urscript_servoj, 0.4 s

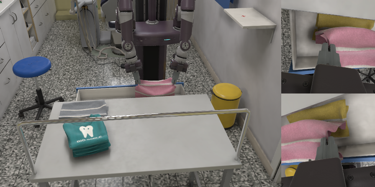R joints 0 5 69 91 88 13 -79, 394 -138 855, 24 23 -94, -9 -96 -26, 3. L joints -10 18 53 94 87 13 -78, 412 73 855, 19 -27 -94, -9 -96 26, 3. Torso joints 727. Base. Camera 1737 -233 1696, -82 7 -57, 9 100 -1
servoj([0.0023, 0.0943, 1.1963, 1.5943, 1.5341, 0.2350, -1.3862]) # right
rq_move(248) # right
servoj([-0.1783, 0.3163, 0.9302, 1.6360, 1.5098, 0.2336, -1.3659]) # left
rq_move(248) # left
set_torso([0.727])
set_base([0.000, 0.000, 0.0000])

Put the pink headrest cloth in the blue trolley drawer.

servoj([-0.0041, 0.1632, 1.2576, 1.4569, 1.5636, 0.2255, -1.4065]) # right
rq_move(255) # right
servoj([-0.1714, 0.3840, 0.9797, 1.5161, 1.5347, 0.2320, -1.3931]) # left
rq_move(255) # left
set_base([0.000, 0.000, -0.0001])
